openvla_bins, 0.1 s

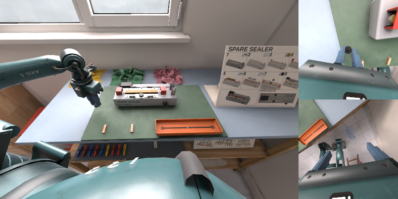R 419 19 169, -1 71 71, 95 22 -21, 110. L -253 16 504, 1 70 71, 94 23 -24, 21. Base. Head 18 45. Camera 438, 0 -71 -71

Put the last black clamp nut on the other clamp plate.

128 128 128 128 128 128 255 139 115 124 129 105 104 0 128 128 128 128 128
